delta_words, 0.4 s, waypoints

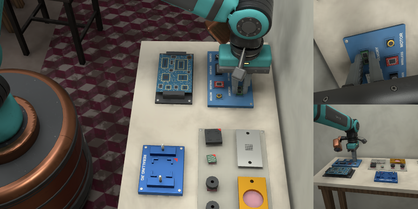R 159 774 682, 0 100 0, -100 0 8, 12. Camera 799, -4 77 64, 100 5 0

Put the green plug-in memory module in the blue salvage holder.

R down 1 open 13
